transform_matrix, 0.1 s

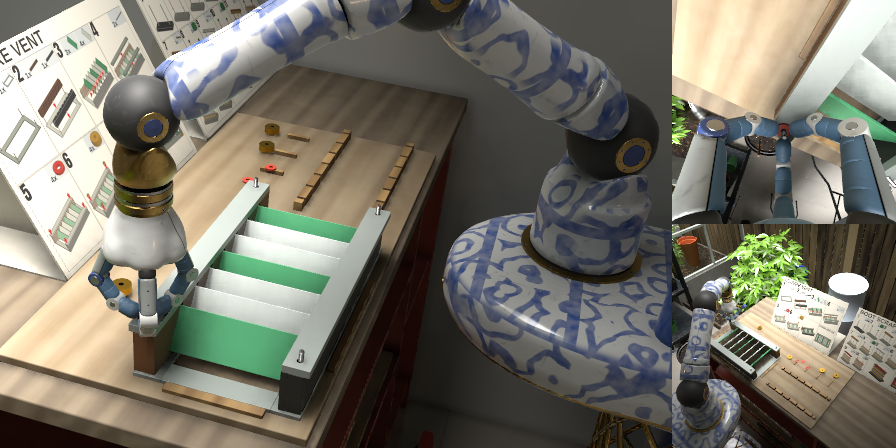R 522 357 83, 0 0 -100, -100 0 0, 15, tips 0 -15 132, 13 8 132, -14 7 132. Camera 147 1092 707, 19 -84 -51, -96 -28 9
matrix: -0.004 -1.000 0.002 0.522 -1.000 0.004 -0.001 0.357 0.001 -0.002 -1.000 0.083; gripper: 0.015; thumb: 0.000 -0.015 0.132; index: 0.013 0.008 0.132; middle: -0.014 0.007 0.132

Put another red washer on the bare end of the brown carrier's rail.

matrix: -0.004 -1.000 0.002 0.522 -1.000 0.004 -0.001 0.357 0.001 -0.002 -1.000 0.087; gripper: 0.019; thumb: 0.000 -0.017 0.132; index: 0.014 0.009 0.132; middle: -0.015 0.008 0.132
